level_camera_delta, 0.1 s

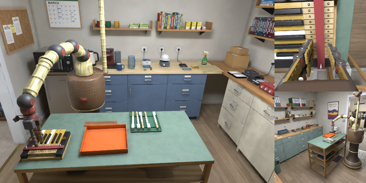R -587 747 849, 1 100 1, 10 1 -100, 33. Base. Camera 853, 1 42 91, 100 -2 0

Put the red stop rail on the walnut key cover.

R500502500 B500500500
